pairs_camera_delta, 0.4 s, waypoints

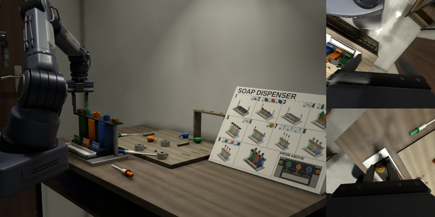R -342 4 1576, -1 99 16, 98 -3 19, 35. L -642 -168 1437, -1 99 16, -93 -6 37, 110. Base. Camera 1192, 0 -99 -16

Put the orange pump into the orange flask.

R: position x=+16 y=-27 z=-33 rotation rx=+2.2 ry=-1.4 rz=+1.0 grip=-5 | L: position x=+0 y=+0 z=+0 rotation rx=+0.1 ry=+0.0 rz=+0.0 | base forward=+0 left=+0 turn_left=+0.0
